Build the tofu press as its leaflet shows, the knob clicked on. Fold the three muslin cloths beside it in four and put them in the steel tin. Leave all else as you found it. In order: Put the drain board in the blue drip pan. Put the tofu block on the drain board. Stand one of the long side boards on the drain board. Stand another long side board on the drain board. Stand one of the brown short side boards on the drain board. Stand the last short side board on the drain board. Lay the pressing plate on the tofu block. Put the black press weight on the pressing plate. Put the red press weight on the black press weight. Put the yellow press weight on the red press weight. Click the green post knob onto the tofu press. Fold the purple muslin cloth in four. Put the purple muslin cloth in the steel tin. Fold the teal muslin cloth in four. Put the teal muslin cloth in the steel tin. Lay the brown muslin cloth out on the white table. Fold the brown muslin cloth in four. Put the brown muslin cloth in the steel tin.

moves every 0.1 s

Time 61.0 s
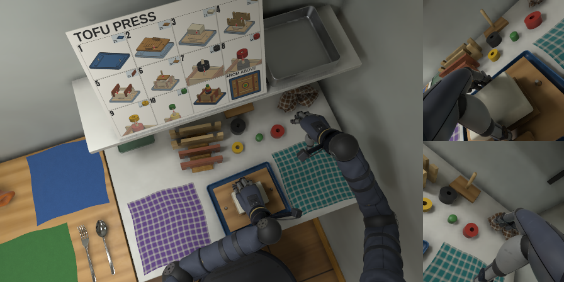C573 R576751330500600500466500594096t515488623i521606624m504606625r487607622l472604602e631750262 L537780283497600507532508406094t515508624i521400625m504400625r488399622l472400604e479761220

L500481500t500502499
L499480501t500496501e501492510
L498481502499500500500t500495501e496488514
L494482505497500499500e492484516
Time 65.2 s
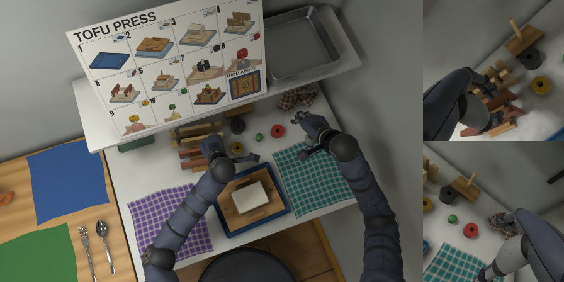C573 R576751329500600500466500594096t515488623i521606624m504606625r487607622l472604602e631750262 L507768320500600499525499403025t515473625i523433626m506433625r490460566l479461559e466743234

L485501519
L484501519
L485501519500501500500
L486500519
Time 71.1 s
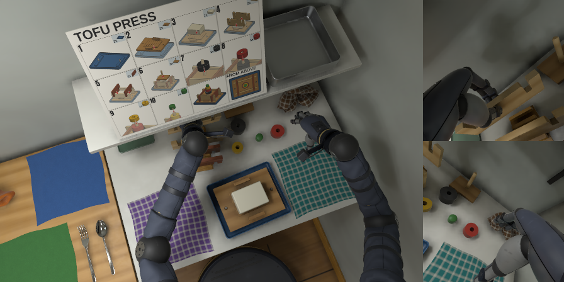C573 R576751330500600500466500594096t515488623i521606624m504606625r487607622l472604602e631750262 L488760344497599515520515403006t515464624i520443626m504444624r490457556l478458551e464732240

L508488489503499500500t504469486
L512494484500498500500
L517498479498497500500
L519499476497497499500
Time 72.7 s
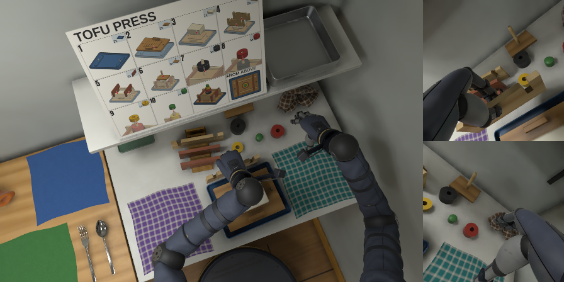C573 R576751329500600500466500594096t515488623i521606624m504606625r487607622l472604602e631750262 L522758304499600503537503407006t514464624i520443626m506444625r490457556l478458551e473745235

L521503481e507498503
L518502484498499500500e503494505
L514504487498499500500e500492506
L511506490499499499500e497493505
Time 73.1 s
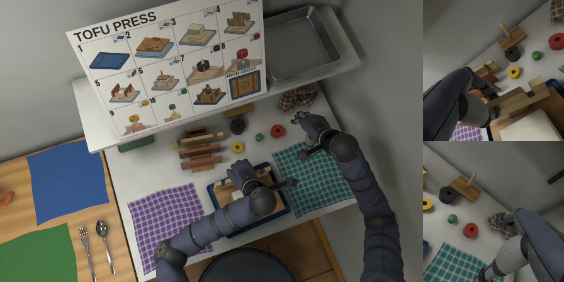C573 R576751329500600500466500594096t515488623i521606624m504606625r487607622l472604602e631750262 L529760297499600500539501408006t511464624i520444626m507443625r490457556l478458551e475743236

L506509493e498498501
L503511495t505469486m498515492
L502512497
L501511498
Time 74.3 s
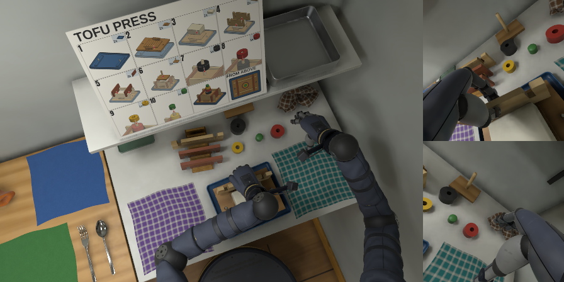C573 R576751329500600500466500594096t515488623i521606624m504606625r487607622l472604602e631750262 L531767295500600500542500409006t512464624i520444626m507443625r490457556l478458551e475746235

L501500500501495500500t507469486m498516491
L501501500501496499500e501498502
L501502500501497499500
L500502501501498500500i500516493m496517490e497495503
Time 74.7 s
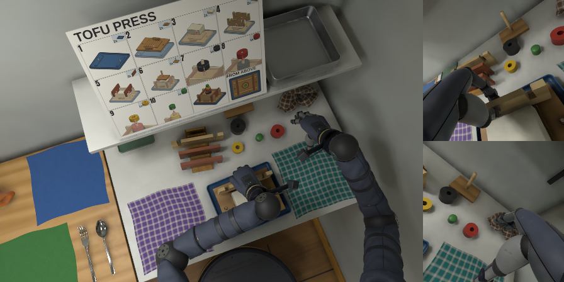C573 R576751329500600500466500594096t515488623i521606624m504606625r487607622l472604602e631750262 L532768295501600502547501412006t512465624i520445625m509443625r490457556l478458551e476746235

L500503500e496494504
L500503500500499500500e497496502
L500503500t507468485i498514494m501513493
Lm502511494
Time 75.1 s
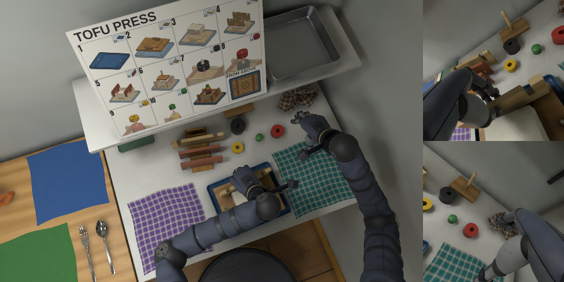C573 R576751329500600500466500594096t515488623i521606624m504606625r487607622l472604602e631750262 L532769295501600502549502413006t514465624i524445626m504444624r490457556l478458551e475744236

hold
Li497514494m501513493
L500501500
Lt504471487i497513495m501512494
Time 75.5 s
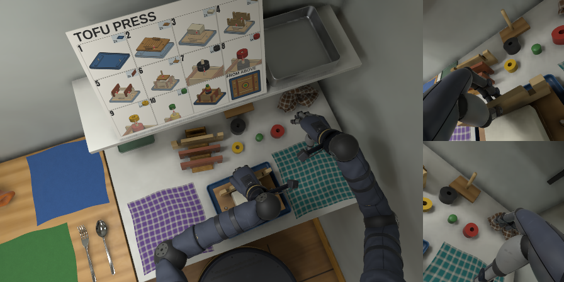C573 R576751329500600500466500594096t515488623i521606624m504606625r487607622l472604602e631750262 L532769295501600502549502413006t515465624i525444626m505443624r490457556l478458551e475744236

Lt503475490i497510496m500511495
Lt503478492i497508497m500510496
Lt503481493i498508497m499509496
Lt502482494i498508497m499508496
Lt502483495m499508497
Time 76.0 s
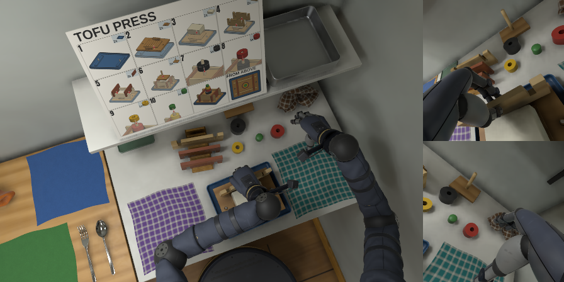C573 R576751329500600500466500594096t515488623i521606624m504606625r487607622l472604602e631750262 L532769295501600502548502413007t515465624i525444626m506443625r490457556l478458551e475744236

Lt502484495i498507498m500507497
Lt502484495m500506498
Lt502485495
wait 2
L499502500499501500500
L499502500499503500500
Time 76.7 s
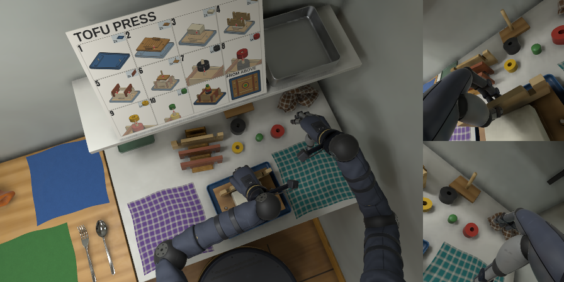C573 R576751329500600500466500594096t515488623i521606624m504606625r487607622l472604602e631750262 L532769295501600502548501412007t515465625i525444626m506443625r490457556l478458551e474744236

L498502500498503500500
L498503500498503500500
L498504500
L498506500
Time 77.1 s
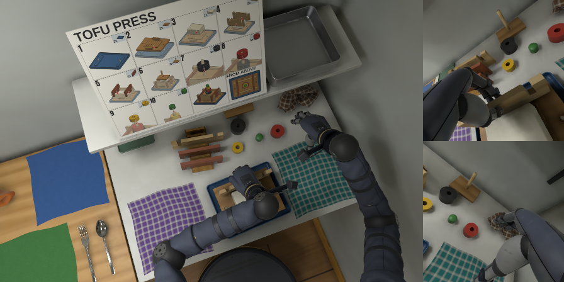C573 R576751329500600500466500594096t515488623i521606624m504606625r487607622l472604602e631750262 L531769295501600500544500410007t515465625i525444626m506443625r490457556l478458551e473744236

L498507500
L498509500499500500500t501486496m500505498
L498510500
L498509500
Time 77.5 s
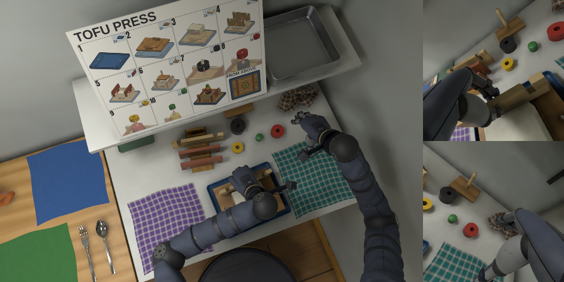C573 R576751329500600500466500594096t515488623i521606624m504606625r487607622l472604602e631750262 L531770295501600500544499410007t515466625i525444626m506443625r490457556l478458551e473745235

L499508500
L499508500
hold
hold
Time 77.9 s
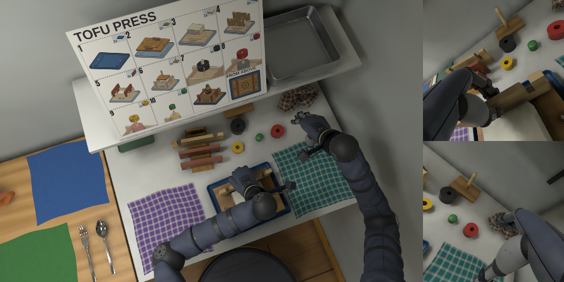C573 R576751329500600500466500594096t515488623i521606624m504606625r487607622l472604602e631750262 L531772295501600500544500410007t515466625i525444626m506443625r490457556l478458551e473745235

hold
L499504500
L499502500
L500501500500500500500
L500500500
L499500499
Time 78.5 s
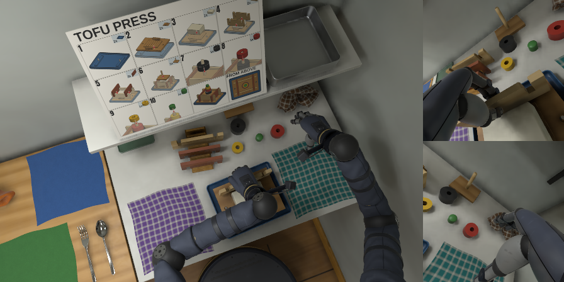C573 R576751329500600500466500594096t515488623i521606624m504606625r487607622l472604602e631750262 L531771295501600500544500410007t515466625i525444626m506443625r490457556l478458551e473745235

L499499499499501500500
L499500499
L499501499499501499500
L499502499
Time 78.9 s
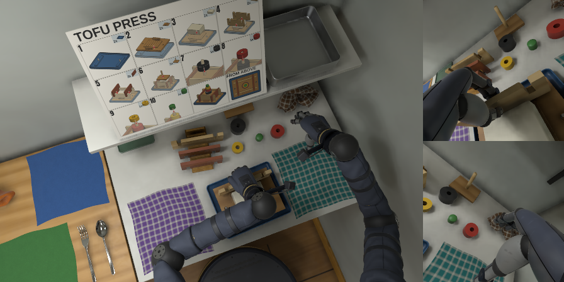C573 R576751330500600500466500594096t515488623i521606624m504606625r487607622l472604602e631750262 L531772295502600499543498410007t515466625i525444626m506443625r490457556l478458551e472745235

L499502500
L500503500
L500503500
hold
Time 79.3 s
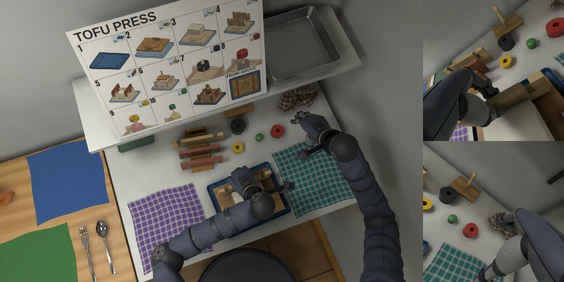C573 R576751329500600500466500594096t515488623i521606624m504606625r487607622l472604602e631750262 L531773295502600499543498410007t514465625i525444626m506442625r490457556l478458551e472746234

Lt503486495i498508497
hold
hold
L500500500501499501500
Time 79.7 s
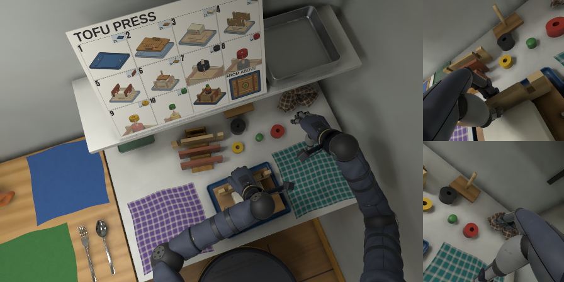C573 R576751329500600500466500594096t515488623i521606624m504606625r487607622l472604602e631750262 L531773295502600499543498410007t515465624i525444626m506443625r490457556l478458551e472746234

L500501500
L500502501501499501500
L500503500501499501500
L500503500
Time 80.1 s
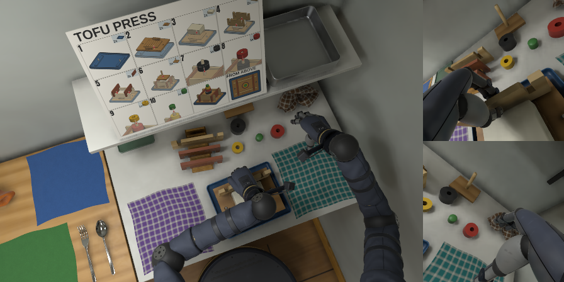C573 R576751329500600500466500594096t515488623i521606624m504606625r487607622l472604602e631750262 L530773295501600500545500410007t515465624i525444626m506443625r490457556l478458551e473746234

L500504500
hold
L500503500
hold
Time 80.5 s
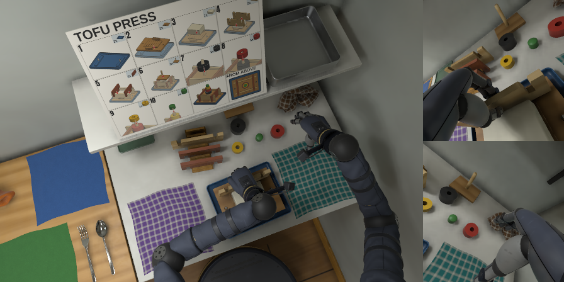C573 R576751329500600500466500594096t515488623i521606624m504606625r487607622l472604602e631750262 L531774295501600500545500411007t515465624i525444626m506442625r490457556l478458551e473746234

hold
L500501500
L500500500501501501500
L500500500502501502500
hold
L500501500501500501500
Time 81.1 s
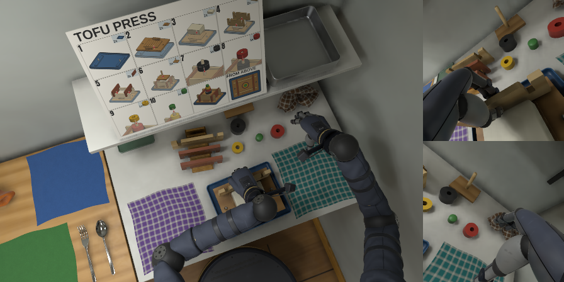C573 R576751329500600500466500594096t515488623i521606624m504606625r487607622l472604602e631750262 L531774295499600502544502410007t515465624i525444626m506442625r490457556l478458551e473746234

hold
L500503500501500500500
hold
L499504500
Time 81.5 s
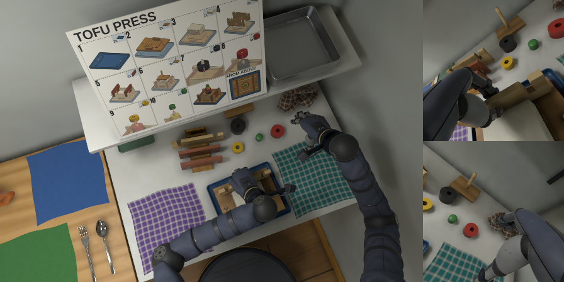C573 R576751329500600500466500594096t515488623i521606624m504606625r487607622l472604602e631750262 L531774295499600503544503410007t515465624i525444626m506442625r490457556l478458551e473746234

L499503500
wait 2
L500501500
L500500500t502490498i498507498m500505498
Lt501497499i499502499m500502499
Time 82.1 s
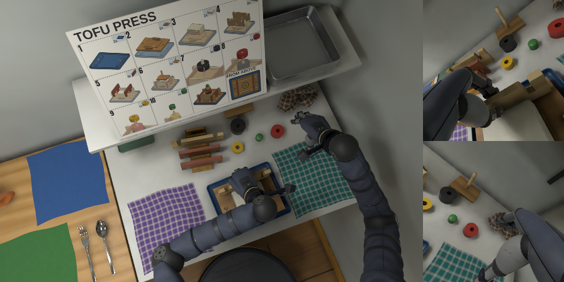C573 R576751329500600500466500594096t515488623i521606624m504606625r487607622l472604602e631750262 L531774295499600503544503410007t515465624i525444626m506442625r490457556l478458551e473746234

Lt500501500i500499500m500499500
Lt500502500i500498500m500498500
Lt500503500i500497500m500497500
hold
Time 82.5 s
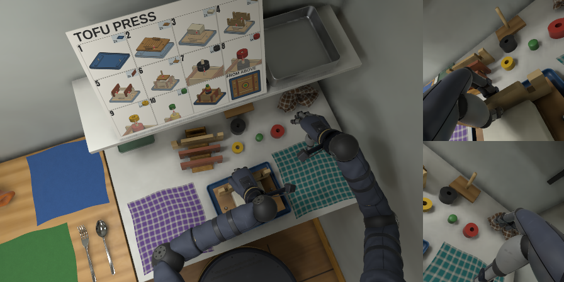C573 R576751329500600500466500594096t515488623i521606624m504606625r487607622l472604602e631750262 L531774295499600503544503410010t515466624i525441627m506440626r490457556l478458551e473746234

Lt500503500
Lt500504501
hold
Lt500505501
Lt500508501i500497500m500498500r500500501l500500501
L500500499i500496499r500500503
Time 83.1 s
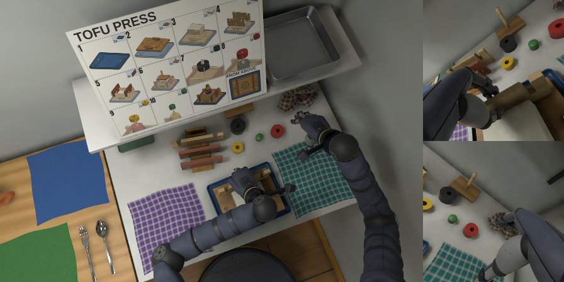C573 R576751329500600500466500594096t515488623i521606624m504606625r487607622l472604602e631750262 L531774295499600503544503410014t515467624i524439626m506438626r490458556l478458551e473746234

L500498499t500510500i499496499m500497499r500501504l501502505
L500495500t500509500i499497499r500502507l500501504
L500492500t500508500i500496500m500496500
L500490500t500499500i500497500r500501505l500500502
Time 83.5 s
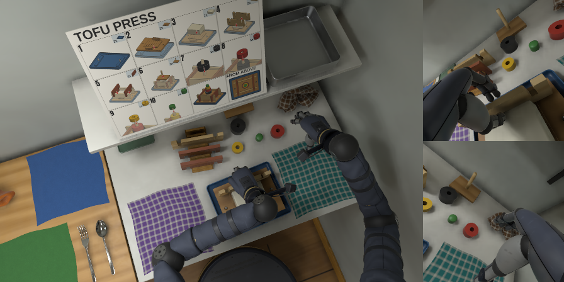C573 R576751329500600500466500594096t515488623i521606624m504606625r487607622l472604602e631750262 L531772295499600503544503410028t515478624i524434625m506435625r490460563l478460556e473746234

L500489500t500496500r500500502
L500489500r500500502l500500502e499493505
L500490500
L500492500l500500501
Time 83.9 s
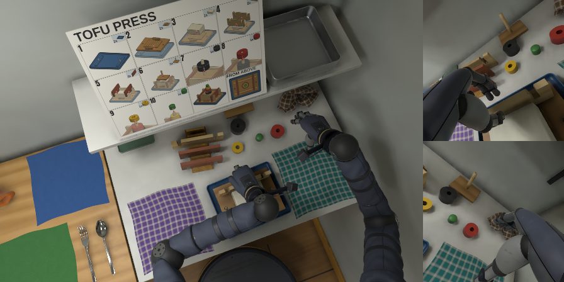C573 R576751329500600500466500594096t515488623i521606624m504606625r487607622l472604602e631750262 L531768295499600503544503410027t515475624i524432625m506433625r490460565l478460558e473743236

L500494499l501501502
hold
L500499500l501501501
hold
hold
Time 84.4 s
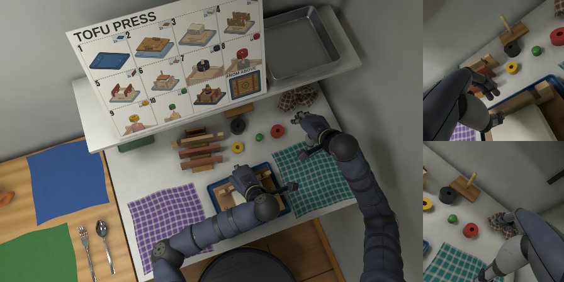C573 R576751329500600500466500594096t515488623i521606624m504606625r487607622l472604602e631750262 L530766295499600503544503410027t515474624i524432625m506433625r490460566l479461559e473743237

L498500502
L495500505
L492499507
L489499509
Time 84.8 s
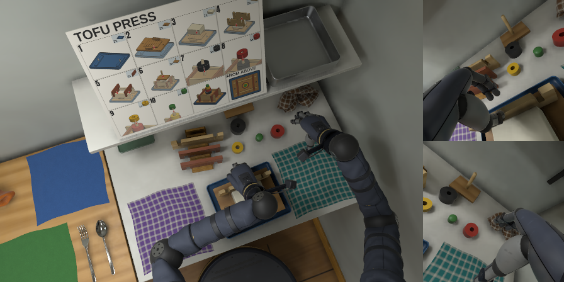C573 R576751329500600500466500594096t515488623i521606624m504606625r487607622l472604602e631750262 L529766297499600503544503410027t515474624i524432625m506433625r490460566l479461559e472742237

L486499512
L484499515
L482499517500501500500
L480499519500502500500
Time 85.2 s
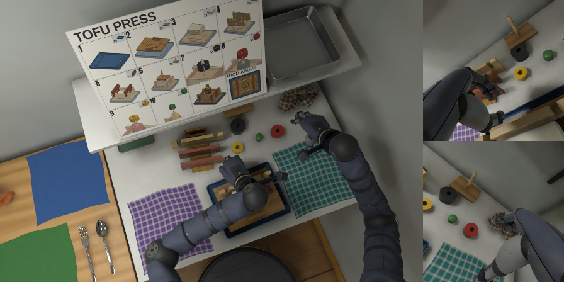C573 R576751329500600500466500594096t515488623i521606624m504606625r487607622l472604602e631750262 L522765303499600503543503410027t515474624i524432625m506433625r490460566l479461559e468741236

L477501522500503500500
L475501524500504500500e485491500
L474502525500506500500e484490500
L473503526499506500500
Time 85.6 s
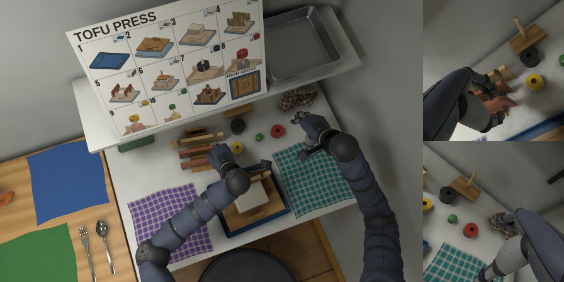C573 R576751329500600500466500594096t515488623i521606624m504606625r487607622l472604602e631750262 L512766313499600502537503407027t515474624i524432625m506433625r490460566l479461559e462737236

L473503526499506499500
L474502525500506499500
L475502524500506500500
L476502523500506500500
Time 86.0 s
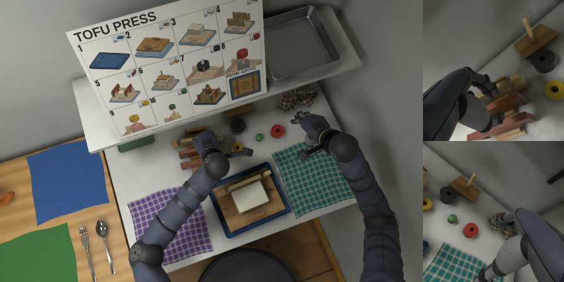C573 R576751329500600500466500594096t515488623i521606624m504606625r487607622l472604602e631750262 L500767324499600501529501404027t515474624i524432625m506433625r490460566l479461559e459734237

L479502520500505500500
L481502517500504500500
L485502515500503500500
L488503512500503500500
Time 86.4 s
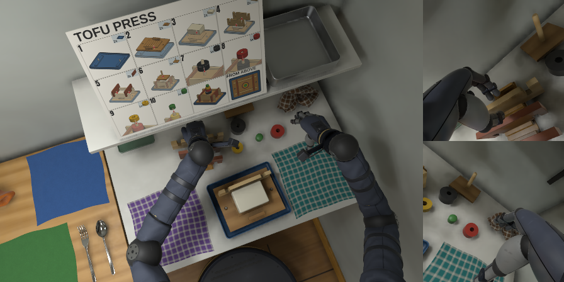C573 R576751329500600500466500594096t515488623i521606624m504606625r487607622l472604602e631750262 L492768332500600500523500403027t515474624i524432625m506433625r490460566l479461559e458731238

L493506507
L495508504
L498510502
L499512501
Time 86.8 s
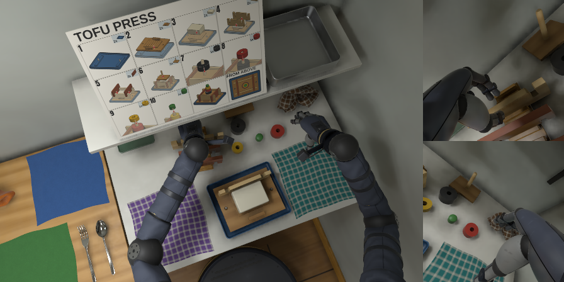C573 R576751329500600500466500594096t515488623i521606624m504606625r487607622l472604602e631750262 L490771335500600500521500402027t515474624i524432625m506433625r490460566l479461559e459731238

L500512500
L500511500e499502498
L500509500
L499506500
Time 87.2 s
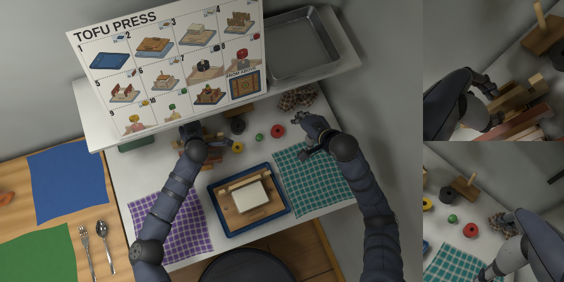C573 R576751329500600500466500594096t515488623i521606624m504606625r487607622l472604602e631750262 L490776335500600500521500402027t515474624i524432625m506433625r490460566l479461559e460733238

L500503500
L500501500500501500500
hold
hold
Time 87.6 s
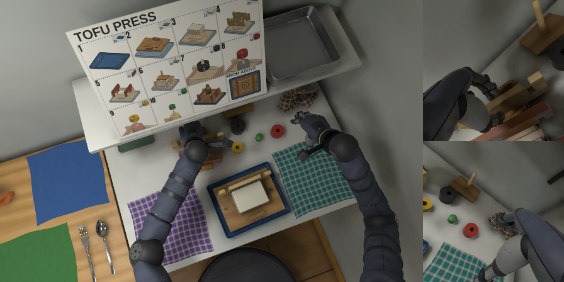C573 R576751329500600500466500594096t515488623i521606624m504606625r487607622l472604602e631750262 L490777335500600500520500402027t515474624i524432625m506433625r490460566l479461559e460733238

Lt500496500i500504500m500505500
Li500505500
Lt500496500i500505500m500506500
Lt500496500i500505500m500506500
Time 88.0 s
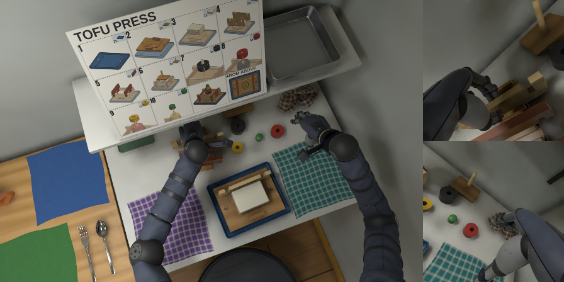C573 R576751329500600500466500594096t515488623i521606624m504606625r487607622l472604602e631750262 L490777335500600500520500402017t515470624i524437625m506438626r490460566l479461559e460733238

Li500505500m500506500
Lt500496500i500505500m500506500
Lt500496500i500505500m500506500
Lt500501500i500505500m500501499
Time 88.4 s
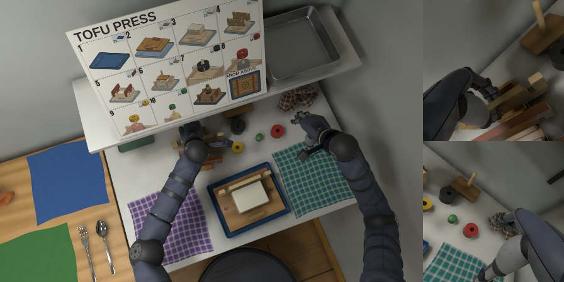C573 R576751329500600500466500594096t515488623i521606624m504606625r487607622l472604602e631750262 L490777335500600500520500402010t515468625i524443626m507444626r490460566l479461559e460733238

Li500506500
Lt500495499i500502499m500504498
Lt501488497i499502498m500506498r500500498l500500499
Lt501483496i498504498m499508498r500500497l500500497
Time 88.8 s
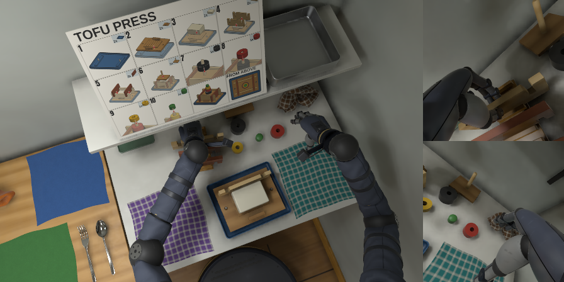C573 R576751329500600500466500594096t515488623i521606624m504606625r487607622l472604602e631750262 L490777335500600500520500402009t515468625i524445626m507445625r490460566l479461559e460733238

Lt501484495i498505498l501500497
Lt501486496i499506498m499508497r500500497
Lm500509496r500500497l501499498
Ll500500498
Lr500500497l500500498
Ll500500498
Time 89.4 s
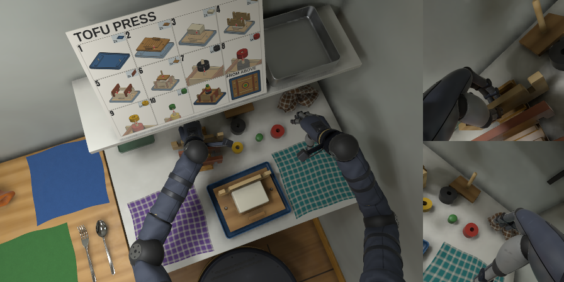C573 R576751329500600500466500594096t515488623i521606624m504606625r487607622l472604602e631750262 L490777335500600500520500402007t516467625i524444625m507445626r490460560l479461554e460733238

Lr500499497l500499498
hold
L500497499
L500493499r499499498l500499498
L500489500
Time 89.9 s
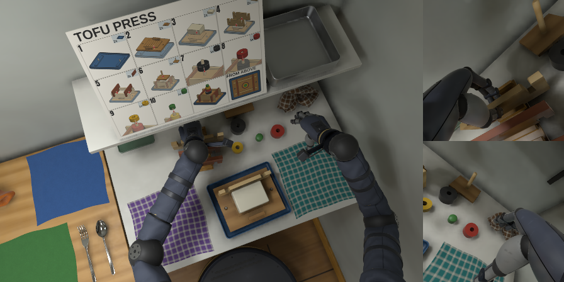C573 R576751330500600500466500594096t515488623i521606624m504606625r487607622l472604602e631750262 L490776335500600500520500402007t516467625i524444625m507445626r490459558l479460553e459733238

L500487500
L500485500m498509495r500498499
L500485500
L500483499
